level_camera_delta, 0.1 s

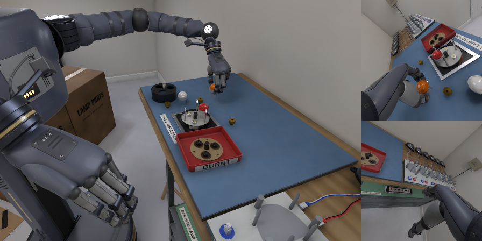R -132 290 196, 0 100 0, 98 0 -18, 96, tips 15 -12 123, 21 106 124, 4 106 125, -13 107 122, -28 104 102. L 142 402 776, 1 100 0, -36 0 93, 32, tips 15 -23 124, 24 -70 125, 6 -70 125, -10 -40 60, -21 -40 54. Base. Camera 497, 1 59 81, 100 -1 0

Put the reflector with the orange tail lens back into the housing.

R499500499500500500500 L479457480500501501485t501490498i499506499m500505498r500499497l500499498
